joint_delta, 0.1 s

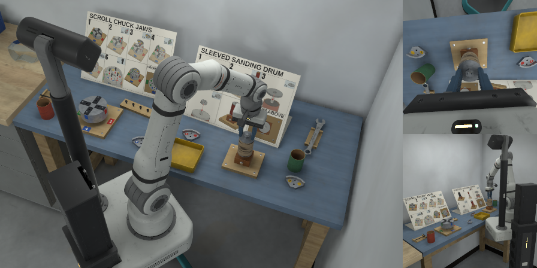R joints -7 13 117 0 50 151, 490 55 1023, 0 0 -100, -59 81 0, 34. Torso joints 506. Base. Camera -233 -716 2203, 37 55 -75, 84 -55 1

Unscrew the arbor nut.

R500499501500501500466 B500500500
